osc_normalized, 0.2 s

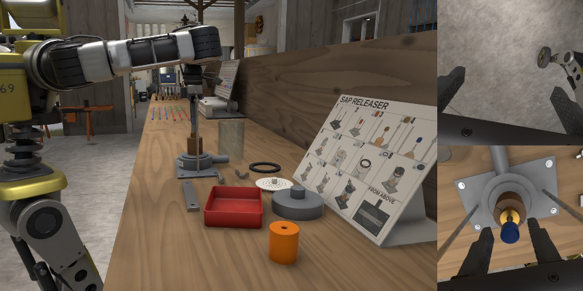R 466 -141 173, 0 -1 -100, -56 -83 1, 44. L 160 553 252, 0 0 -100, 0 -100 0, 110. Base. Camera -244 -986 342, 68 70 -23, 71 -70 -1

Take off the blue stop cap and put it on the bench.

[0.000, 0.000, 0.000, 0.000, 0.000, 0.000, 0.92, 0.000, 0.000, 0.000, 0.000, 0.000, 0.000, -1.00, 0.000, 0.000, 0.000]
